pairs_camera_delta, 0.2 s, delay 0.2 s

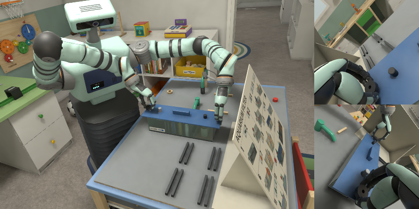R -38 10 955, 12 84 52, 80 23 -55, 18, tips 11 23 104, 20 54 105, 5 53 105. L 234 44 841, 11 85 52, 28 -53 80, 19, tips 14 -22 104, 19 -54 105, 6 -53 105. Base. Camera 1364, -11 -84 -52

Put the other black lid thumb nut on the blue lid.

R: position x=+1 y=+0 z=+0 rotation rx=-0.1 ry=-0.5 rz=-0.2 grip=+2 thumb thumb_x=+0 thumb_y=-1 thumb_z=+0 index index_x=+0 index_y=+1 index_z=+0 middle middle_x=+0 middle_y=+1 middle_z=+0 | L: position x=+1 y=+1 z=+1 rotation rx=+0.2 ry=-0.8 rz=-0.8 grip=+2 thumb thumb_x=+0 thumb_y=+1 thumb_z=+0 index index_x=+0 index_y=-1 index_z=+0 middle middle_x=+0 middle_y=-1 middle_z=+0 | base forward=+0 left=+0 turn_left=+0.0
